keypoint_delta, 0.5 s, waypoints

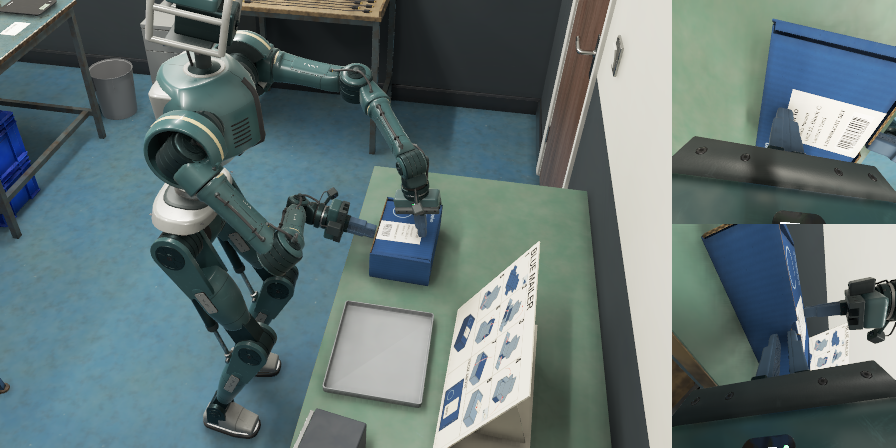R 86 1217 1411, 95 17 -24, 17 -98 -5, 12. L 216 1183 1369, 19 98 -6, -95 20 24, 0. Base. Camera 2080, 0 65 76, 100 1 0

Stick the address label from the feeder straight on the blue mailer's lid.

R504500499499500499499500499 L494503500497501502497502502 B500500500
